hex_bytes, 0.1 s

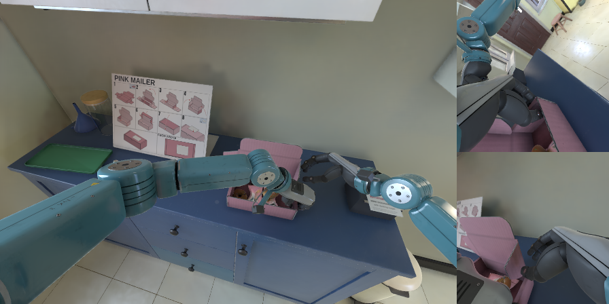R 235 442 369, -75 64 18, 19 -6 98, 26, tips 15 26 124, 21 67 125, 4 67 125. L 202 516 305, 13 96 24, -98 8 20, 7, tips 15 -35 124, 21 -56 125, 4 -57 125. Base. Head 10 44. Camera 1362, 0 69 72, 100 0 0

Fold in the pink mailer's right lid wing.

800800800800800800C717F47A681980081A80D80080480C7F48097C8800800800E697FC8178048057F4803800800800800800800800800
